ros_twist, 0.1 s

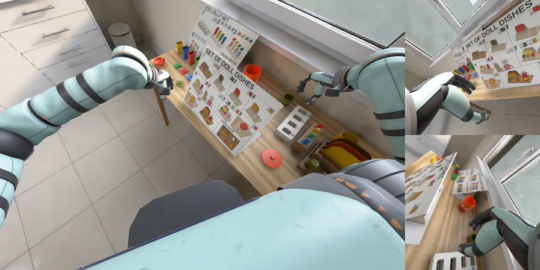R 332 -491 274, 0 0 -100, 98 -18 0, 41, tips 13 12 104, 18 66 105, 3 67 105. L 508 -42 247, -1 -5 -100, -84 54 -2, 50, tips 13 -8 105, 18 -71 106, 3 -71 105. Base. Camera 115 -24 650, 42 -18 -89, -33 -94 4

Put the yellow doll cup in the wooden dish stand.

right_twist: {linear: {x: 0.002, y: -0.003, z: -0.002}, angular: {x: 0.00, y: 0.00, z: 0.00}}
right_gripper: {position: 0.041}
right_thumb: {thumb_x: 0.000, thumb_y: 0.000, thumb_z: 0.000}
right_index: {index_x: 0.000, index_y: 0.000, index_z: 0.000}
right_middle: {middle_x: 0.000, middle_y: 0.000, middle_z: 0.000}
left_twist: {linear: {x: -0.001, y: -0.003, z: 0.000}, angular: {x: 0.00, y: 0.00, z: 0.00}}
left_gripper: {position: 0.050}
left_thumb: {thumb_x: 0.000, thumb_y: 0.000, thumb_z: 0.000}
left_index: {index_x: 0.000, index_y: 0.000, index_z: 0.000}
left_middle: {middle_x: 0.000, middle_y: 0.000, middle_z: 0.000}
cmd_vel: {linear: {x: 0.289, y: 0.149}, angular: {z: -0.20}}
